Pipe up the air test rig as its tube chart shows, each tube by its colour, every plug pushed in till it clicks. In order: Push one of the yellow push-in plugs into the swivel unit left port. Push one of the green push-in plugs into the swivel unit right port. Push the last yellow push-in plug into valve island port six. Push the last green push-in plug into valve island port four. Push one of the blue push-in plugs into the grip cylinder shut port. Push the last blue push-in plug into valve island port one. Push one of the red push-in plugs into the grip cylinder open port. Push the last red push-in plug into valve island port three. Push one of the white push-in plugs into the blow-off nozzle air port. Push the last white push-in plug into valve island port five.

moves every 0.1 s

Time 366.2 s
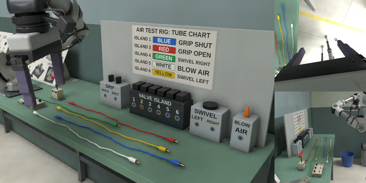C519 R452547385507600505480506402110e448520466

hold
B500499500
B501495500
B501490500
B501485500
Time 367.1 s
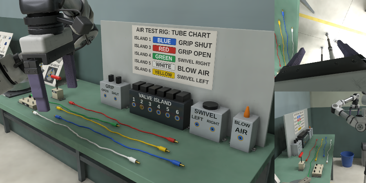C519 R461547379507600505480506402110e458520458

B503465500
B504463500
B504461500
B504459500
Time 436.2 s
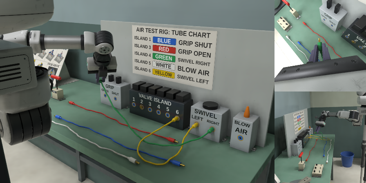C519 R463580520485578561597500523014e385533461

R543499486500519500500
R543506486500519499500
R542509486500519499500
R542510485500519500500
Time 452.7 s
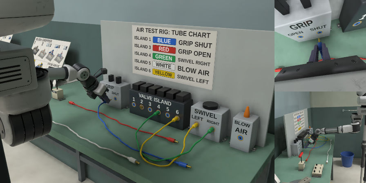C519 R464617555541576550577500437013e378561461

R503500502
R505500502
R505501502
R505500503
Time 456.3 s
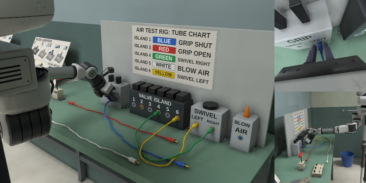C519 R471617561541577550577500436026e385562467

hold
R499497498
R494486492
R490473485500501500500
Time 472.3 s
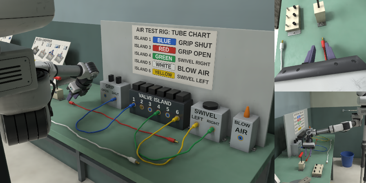C519 R416621573448574541561499579032e399560474

hold
hold
R506500503500502501500
R510500505499503501500
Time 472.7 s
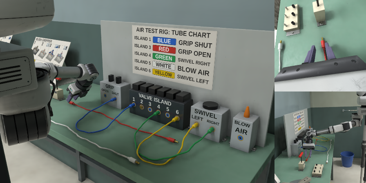C519 R415622573447574542562499579032e400561475

R508500504
hold
hold
hold
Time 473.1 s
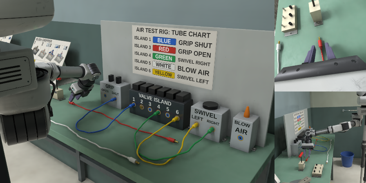C519 R418622575448574542563501577032e401561475

R499501501
R498502502
R497503503501499500500
R496503503
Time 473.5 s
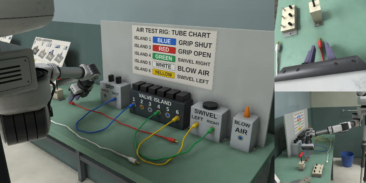C519 R417623576448574542563500578032e402561476

R496503503500499500500
R496503503
R497503503500499500500
R497503503
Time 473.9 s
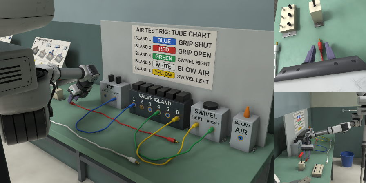C519 R415625577447574541562500579032e403563476

R498504502500499499500
R499505501
R500506500
R500506500
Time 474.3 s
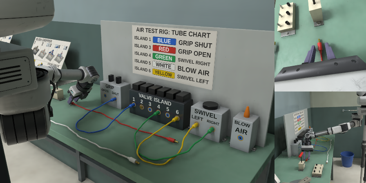C519 R415627577447575541561500579032e403564476

R500506500
R500506500
R500506500
R500500500
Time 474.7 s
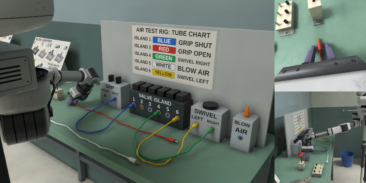C519 R415628577447574541561499579032e404565476

hold
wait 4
R500500500500500500468
hold
hold
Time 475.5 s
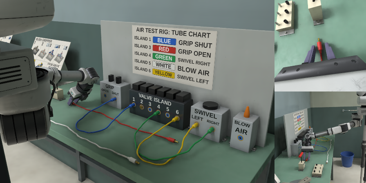C519 R415628577447575541561500579032e403565476

hold
hold
hold
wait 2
R501490500
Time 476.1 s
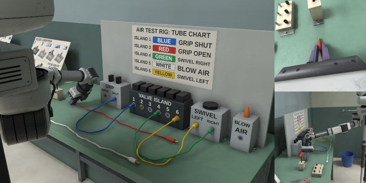C519 R415628577447575541561500579013e403565476

R503481499
R504477499500503500500
R503478499500506501500
R502477499500511500500e483482493
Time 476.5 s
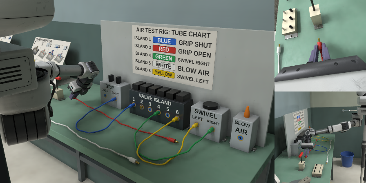C519 R416619577449574544565500576013e401560475

R504477499500516500500e477481489
R503476499500518500500e476481487
R504479498500518500500
R505478498500518500500
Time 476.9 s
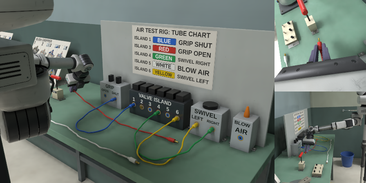C519 R418609576461574555582500558013e391552470

R506478497500518500500
R508479496500518500500
R510481495499518500500
R513483493499518500500
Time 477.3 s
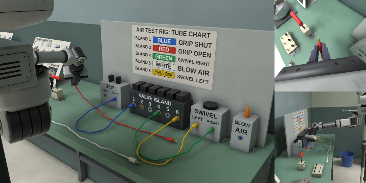C519 R421600574478574563594500533013e383547464

R515487491500518500500
R517492489500518499500
R518495488500518499500
R518500488500518500500
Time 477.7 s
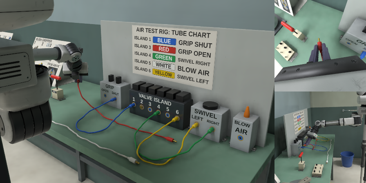C519 R429596570496574567600500506013e377545459

R519504488500518500500
R519506489500518500500
R519509489499518500500
R519511492499518500500
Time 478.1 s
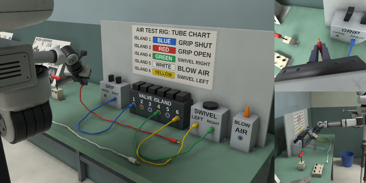C519 R437598564514574566598500479013e373548456

R518513494500518500500
R517516497500518500500
R516517499500518500500
R515518501500518500500
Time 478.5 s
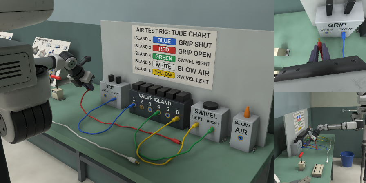C519 R445604563531574560589500453013e372555456

R513519503500517500500
R511520506500513500500
R511519507500508500500
R509518507500504500500
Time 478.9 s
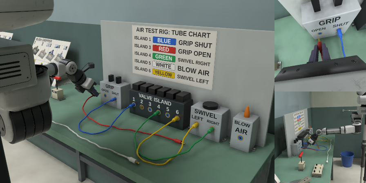C519 R449612565542574553578500438013e375563460

R508516507
R504509505
R501503501
hold
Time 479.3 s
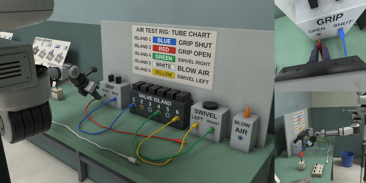C519 R452617567543574552577500436013e378566462

hold
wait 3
R502500501
R503500503499500500500
R504499504
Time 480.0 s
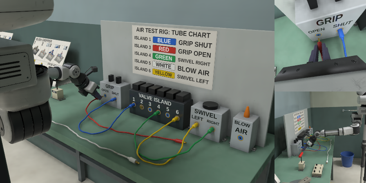C519 R453617568543574552577500436013e379566462

R504499504
R504499504500500501500
R504500505
R503500505
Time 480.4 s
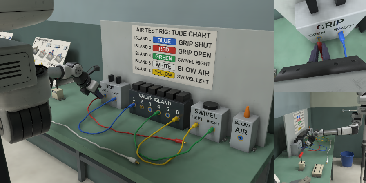C519 R454617569543575551577500436013e381566464

R503500504
R504500504
R504500506
R504500506
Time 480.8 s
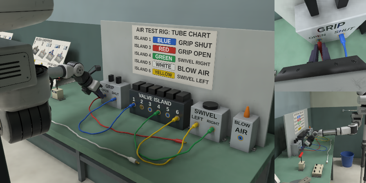C519 R456617571542575551577500436013e383566465

R504500506
R504499506
R505500507
R506500508
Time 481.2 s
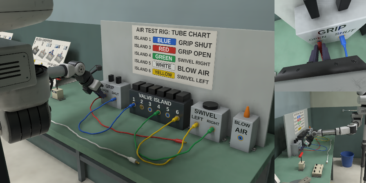C519 R456617572542576550577500436013e385566467

R507500509
hold
R503499504
R501499502
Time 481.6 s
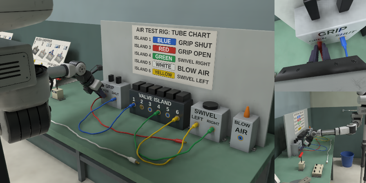C519 R457617573542576550577500436013e385566467

R500499501
R498499499
R498499498
hold
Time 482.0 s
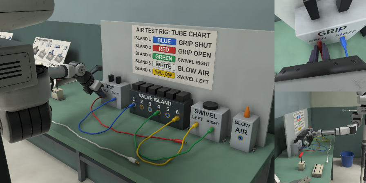C519 R457617573543575551577500436013e384566466

hold
R500499500500500500500
hold
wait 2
R499499499500500500519
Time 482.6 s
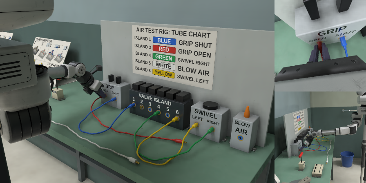C519 R457617573543575551577500436013e385566466

hold
hold
hold
R500499500
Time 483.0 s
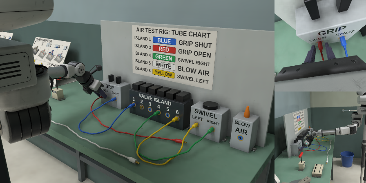C519 R457617572543574551577500436032e384566466

R495489494
R490475487
R493467478500502500500
R502467471499505500500
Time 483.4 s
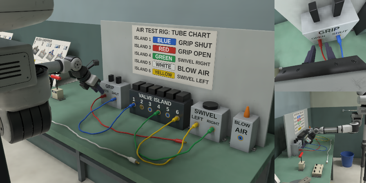C519 R454607567543574551576500435032e379561462

R516479466498509500500
R528491463498513501500
R535498463498515501500
R537499464499516501500
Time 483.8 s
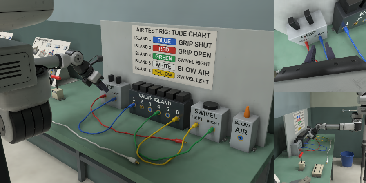C519 R462602553549576543566500425032e375558459

R537500463499516501500
R536500463498516502500
R536500463498515502500
R536500464499515501500
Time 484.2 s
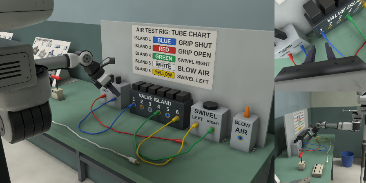C519 R480601535556578528545500411032e378558461

R536500463499515501500
R536500463499515502500
R536500463499516502500
R536500464499515501500
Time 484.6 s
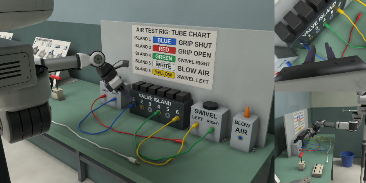C519 R493601521559579516526500403032e383558466

R536500464499515501500
R536499463500515502500
R536499463500515502500
R536500463500515502500
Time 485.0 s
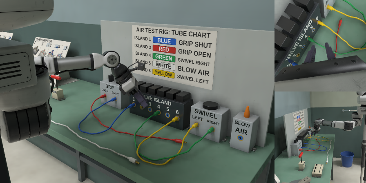C519 R511601503558581500500500400032e392557471

R536502463500515502500
R535505464500515501500
R533513466500515501500
R530522468500515502500
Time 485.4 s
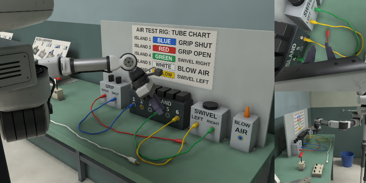C519 R524603489556582489480500402032e405558477

R525531474500514502500
R520537480500513501500
R513534487501508501500
R507527491
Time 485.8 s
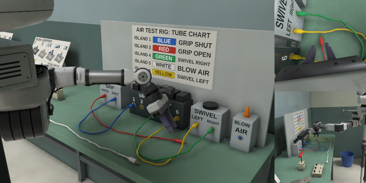C519 R535618478550584478460500408032e416566480

R503515496500501500500
R501505499
hold
hold
hold
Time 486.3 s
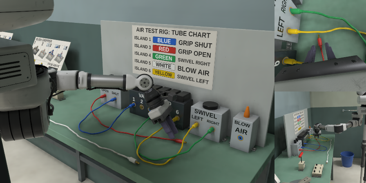C519 R536622477550584478460500409032e417568480

R502501500
R504502499
R505503498
R504503497
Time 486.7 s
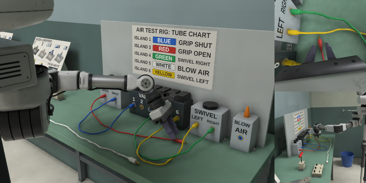C519 R537623477550584478460500408032e419568480

R504503498
R504503498
R505503498500499500500
R504503498
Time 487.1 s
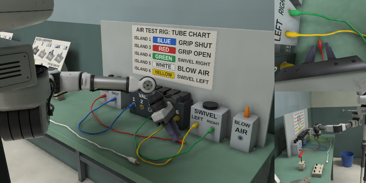C519 R538624476550584478460500408032e420568481

R503504499
R502505499
R501506500
R500506500
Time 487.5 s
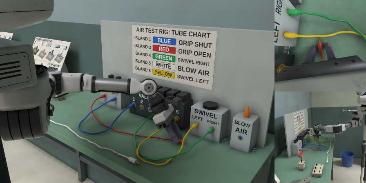C519 R540626475550584478460499408032e421569481

R500506500
R500506500
R500500500
hold
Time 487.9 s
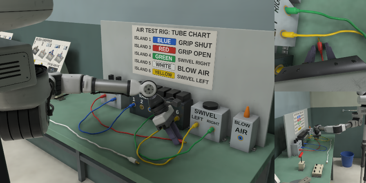C519 R540627475550584478460499408032e421570481

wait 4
R500500500500500500468
hold
hold
hold
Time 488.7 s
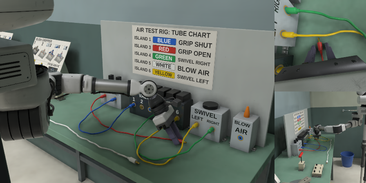C519 R540627475550584478460500408025e421570481

hold
hold
hold
hold
R496487499
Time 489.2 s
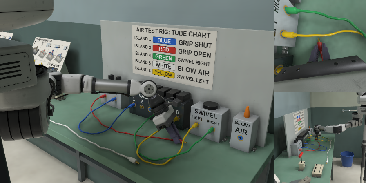C519 R540627475550584478460500408013e421570481

R491474498
R487465497501497500500
R486461497500493500500
R483460498500488499500
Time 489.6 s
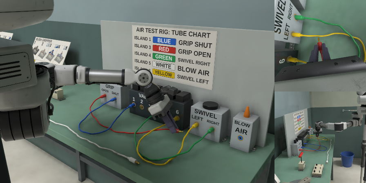C519 R535614474551584481465500406013e415562480

R479462501500483499500
R474466505499481500500
R471470508499481500500
R467477512500481500500
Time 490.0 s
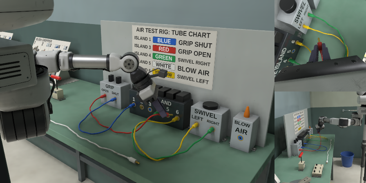C519 R524599476555584496492500400013e402549475

R464483515500481500500
R463487517500481500500
R463491520500481501500
R465495524500481501500
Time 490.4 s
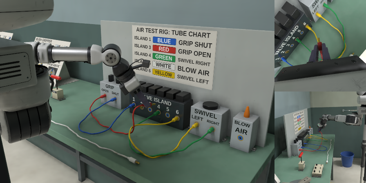C519 R508593483553584512521500402013e387542466

R469498528500481500500
R478503534500481500500
R489509538500481500500
R500516538501481501500
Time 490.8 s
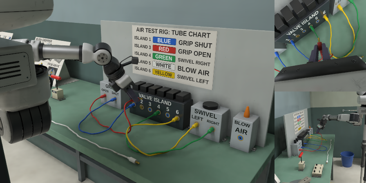C519 R498594497548584526548500412013e383539462

R507520536501481501500
R511524532501481500500
R513528529501482500500
R514531526501486500500
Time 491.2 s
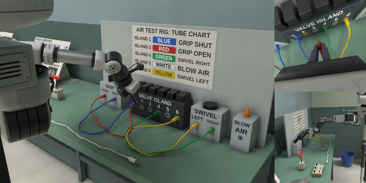C519 R502605512538584539571500429013e394540469

R514532522500491500500
R512528516500496500500
R509521511
R505511505
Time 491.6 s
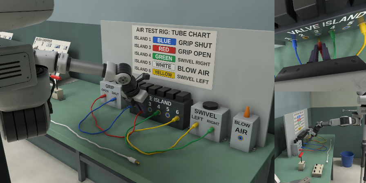C519 R508616520535584542577500436013e402547474

R501504501
hold
R500500500
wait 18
R501500500
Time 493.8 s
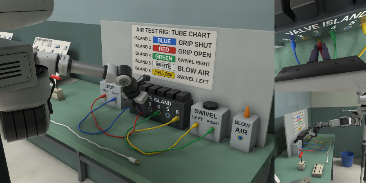C519 R508617520535584542576500436013e402548475

R502500502
R503501503500499500500
R504501504
R504501505
